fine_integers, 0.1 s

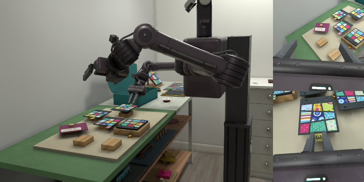R 520 -118 77, 4 76 -64, 100 -5 0, 19. L 319 501 332, 76 -42 -49, -58 -78 -23, 110. Base. Camera -246 1347 491, 44 -88 -20, -90 -44 -5
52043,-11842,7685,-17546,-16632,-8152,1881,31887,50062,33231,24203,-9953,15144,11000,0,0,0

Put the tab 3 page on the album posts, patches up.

50161,-9257,10440,-17386,-16775,-8183,0,31851,50070,33238,24201,-9963,15161,11000,-1,0,0
